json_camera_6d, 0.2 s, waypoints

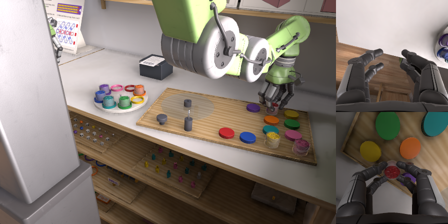R 369 -25 896, -1 86 52, -93 18 -32, 18, tips 19 -17 145, 18 17 145, -18 17 146, -18 -17 146. L -464 -201 988, -1 86 51, 96 16 -25, 40, tips 18 28 147, 18 -28 147, -18 -28 146, -18 28 147. Base. Camera 1277, 1 -86 -52
{"right": {"position": [0.369, -0.025, 0.896], "rotation": [0.363, 0.486, -0.795, -0.932, 0.181, -0.315], "gripper": 0.018, "thumb": [0.019, -0.017, 0.145], "index": [0.018, 0.017, 0.145], "middle": [-0.018, 0.017, 0.146], "ring": [-0.018, -0.017, 0.146]}, "left": {"position": [-0.464, -0.201, 0.988], "rotation": [0.292, -0.489, 0.822, 0.956, 0.160, -0.245], "gripper": 0.040, "thumb": [0.018, 0.028, 0.147], "index": [0.018, -0.028, 0.147], "middle": [-0.018, -0.028, 0.146], "ring": [-0.018, 0.028, 0.147]}, "base": [0.000, 0.000, 0.000]}

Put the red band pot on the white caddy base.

{"right": {"position": [0.368, -0.037, 0.889], "rotation": [0.363, 0.488, -0.794, -0.932, 0.184, -0.313], "gripper": 0.004, "thumb": [0.018, -0.006, 0.141], "index": [0.018, 0.002, 0.139], "middle": [-0.018, 0.000, 0.139], "ring": [-0.018, -0.001, 0.139]}, "left": {"position": [-0.465, -0.201, 0.988], "rotation": [0.305, -0.484, 0.820, 0.952, 0.162, -0.258], "gripper": 0.041, "thumb": [0.018, 0.029, 0.147], "index": [0.018, -0.027, 0.147], "middle": [-0.018, -0.028, 0.146], "ring": [-0.018, 0.029, 0.147]}, "base": [0.000, 0.000, 0.000]}
